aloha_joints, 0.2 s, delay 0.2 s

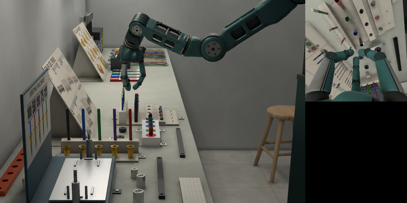R joints -57 47 66 -31 -88 -133, 436 448 146, 0 -1 -100, -100 -8 1, 14, tips 0 -15 152, 13 8 152, -14 8 153. Torso joints 676. Base. Camera -1227 1226 564, 86 -45 -25, -46 -89 1
[-0.998, 0.823, 1.158, -0.538, -1.527, -2.325, 0.10, 0.000, -0.015, 0.152, 0.013, 0.008, 0.152, -0.014, 0.008, 0.153, 0.676, 0.000, 0.000, 0.000]

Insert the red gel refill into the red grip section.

[-0.937, 0.949, 0.868, -0.525, -1.348, -2.286, 0.10, 0.000, -0.015, 0.152, 0.012, 0.007, 0.152, -0.014, 0.008, 0.153, 0.676, 0.000, 0.000, 0.000]
